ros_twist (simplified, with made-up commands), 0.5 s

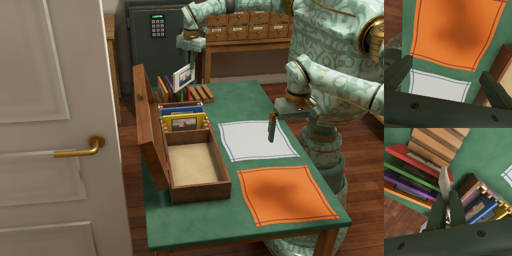R 472 -313 1010, 6 6 -100, -64 76 0, 8. L 368 274 1018, -1 -1 -100, 98 -18 -1, 110. Base. Camera 965 1039 1657, -29 -78 -55, -94 35 0

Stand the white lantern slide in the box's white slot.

right_twist: {linear: {x: 0.039, y: 0.139, z: -0.006}, angular: {x: 0.01, y: -0.06, z: -1.15}}
right_gripper: {position: 0.000}
left_twist: {linear: {x: 0.000, y: 0.000, z: 0.000}, angular: {x: 0.00, y: 0.00, z: 0.00}}
left_gripper: {position: 0.110}
cmd_vel: {linear: {x: 0.000, y: 0.000}, angular: {z: 0.000}}
